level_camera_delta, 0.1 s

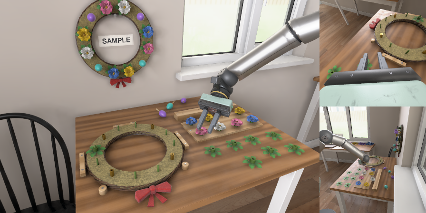R 156 370 573, -47 60 -65, -82 -1 58, 29. Base. Camera 454, 0 45 89, 100 0 0

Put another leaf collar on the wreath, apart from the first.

R541508504499490500500 B500500500
